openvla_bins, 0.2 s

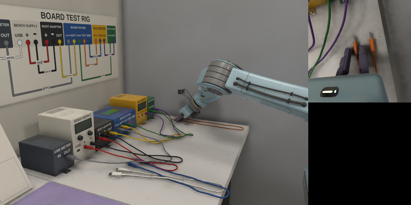R 122 73 1272, -63 61 49, 46 -22 86, 21. Base. Camera 393, 0 -97 -24

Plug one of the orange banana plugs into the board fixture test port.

128 128 128 128 128 128 0 128 128 128
